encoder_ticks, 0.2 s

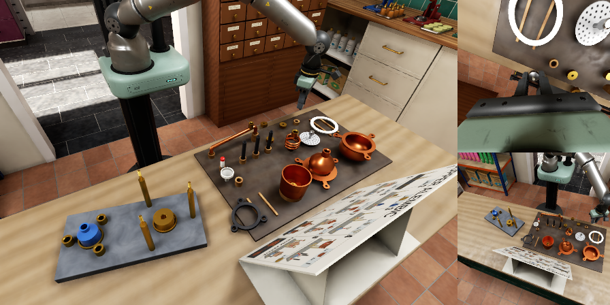R joints -43 60 9 63 -9 58 22, 496 493 68, 0 0 -100, 50 -87 0, 21. Torso joints 583. Base. Camera 1053 -181 588, -61 39 -69, 51 86 4
1564,2730,2152,2762,1943,2707,2301,21,583,0,0,2048

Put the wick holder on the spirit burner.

1596,2670,2149,2820,1953,2709,2299,0,583,0,0,2048
